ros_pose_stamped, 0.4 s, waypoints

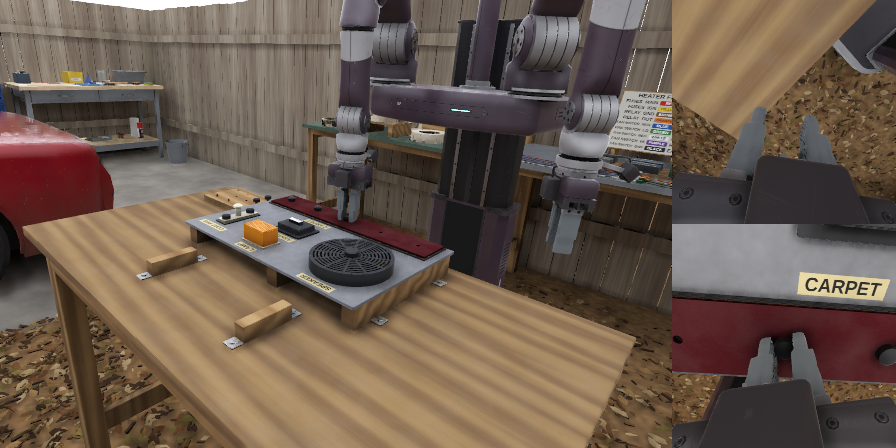R 303 -105 73, 0 0 -100, 26 -96 0, 18. L 247 345 133, 0 0 -100, -85 -53 0, 35. Base. Camera 1048 529 413, -70 -63 -35, -68 73 5
right_pose: {position: {x: 0.3032, y: -0.1050, z: 0.0734}, orientation: {x: 0.991, y: 0.133, z: -0.001, w: 0.000}}
right_gripper: {position: 0.0181}
left_pose: {position: {x: 0.2466, y: 0.3450, z: 0.1325}, orientation: {x: -0.873, y: 0.487, z: -0.001, w: 0.002}}
left_gripper: {position: 0.0345}
base: {forward: 0.0000, left: 0.0000, turn_left: 0.000}

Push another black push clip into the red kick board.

right_pose: {position: {x: 0.3032, y: -0.1050, z: 0.0654}, orientation: {x: 0.992, y: 0.130, z: -0.002, w: -0.002}}
right_gripper: {position: 0.0000}
left_pose: {position: {x: 0.2466, y: 0.3453, z: 0.1325}, orientation: {x: -0.873, y: 0.487, z: -0.004, w: 0.000}}
base: {forward: -0.0003, left: 0.0001, turn_left: 0.000}
